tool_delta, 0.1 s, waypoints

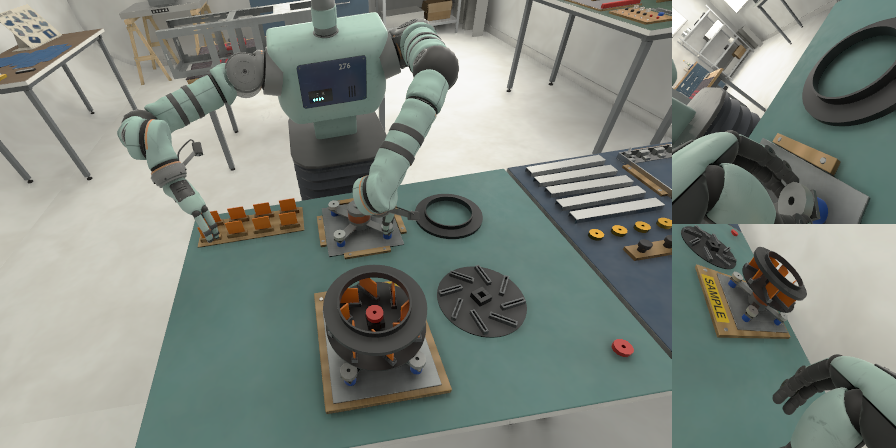R -319 472 531, 0 100 0, 60 0 -80, 42, tips 13 12 104, 20 66 105, 6 67 105. L 66 601 638, 0 100 0, -21 0 -98, 22, tips 11 -22 104, 20 -57 105, 5 -56 105. Base. Camera 644, -7 67 74, 99 10 0

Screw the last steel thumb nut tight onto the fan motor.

R500500500500500499499t500500500i500500500m500500500 L501500500501501574484t501488497i499507498m500506498 B500500500
